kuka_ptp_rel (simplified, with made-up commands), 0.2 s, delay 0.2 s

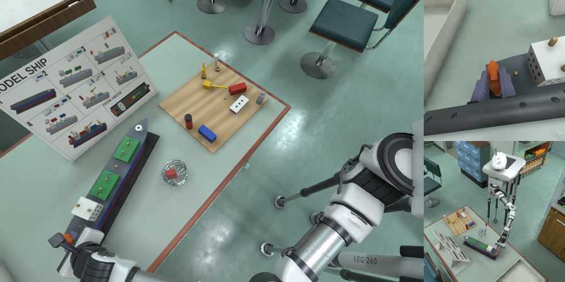R joints -71 83 89 63 88 38 11, 908 419 943, 77 2 -64, 3 -100 0, 19. Torso joints 672. Base. Camera 556 268 1625, 13 -40 -91, -92 -38 3

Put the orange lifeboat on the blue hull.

PTP_REL {A1 -0.15, A2 0.09, A3 -0.01, A4 0.24, A5 0.06, A6 0.04, A7 -0.14}
GRIP(34.2)
